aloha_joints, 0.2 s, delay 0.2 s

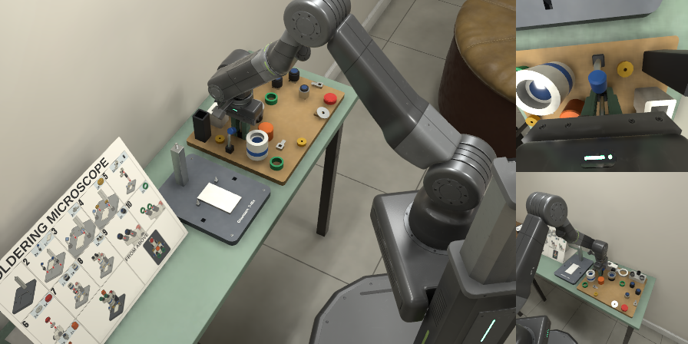R joints -52 59 75 0 47 -91, 462 410 16, 0 0 -100, 60 80 0, 17. Torso joints 417. Base. Camera -688 505 1236, 63 -8 -77, -13 -99 -1
[-0.908, 1.031, 1.300, 0.004, 0.812, -1.596, 0.16, 0.417, 0.000, 0.000, 0.000]

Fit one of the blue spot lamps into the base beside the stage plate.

[-0.910, 0.987, 1.311, 0.001, 0.836, -1.593, 0.06, 0.417, 0.000, 0.000, 0.000]
